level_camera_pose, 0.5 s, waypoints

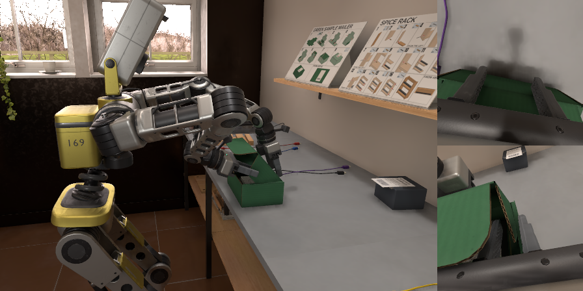R 117 386 1021, 91 37 17, 17 3 -99, 26. L 213 428 1150, 29 95 6, 20 0 -98, 70. Base. Camera 511, 0 28 96, 100 -1 0
R529597505591537517517503401026 L553607538529595506520500402070 B500500500

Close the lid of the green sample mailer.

R525594504591539517517504401026 L553608538530595507520500402070
